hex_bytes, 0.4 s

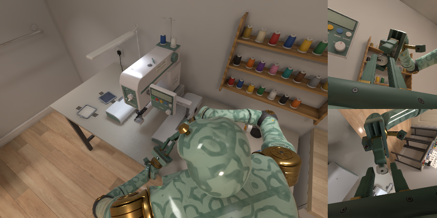R 45 737 467, -74 65 -18, -51 -71 -48, 32. L 29 756 457, 51 -72 47, 66 -1 -75, 22. Base. Camera 1014, -1 74 67, 100 1 0

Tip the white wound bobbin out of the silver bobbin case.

79E7AE65D81D7E1857B47800800800800800800E3A800800800
